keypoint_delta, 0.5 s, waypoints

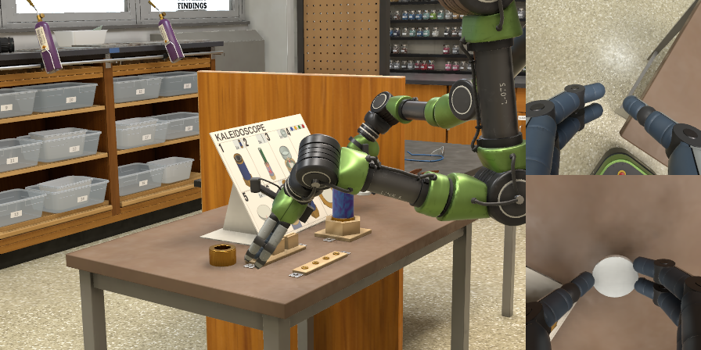R 271 487 2305, 0 100 0, 100 0 8, 38, tips 0 -27 145, 12 27 146, -12 28 146. L -20 438 1500, -54 84 8, 15 0 99, 18, tips 0 18 146, 12 -17 146, -12 -17 147. Base. Camera 540, 0 19 98, 100 2 0

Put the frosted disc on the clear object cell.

R500369501514500501485500498t500510497i500492498m500491498 L500369500499499495500499504t500500500i500500500m500500500 B500500500
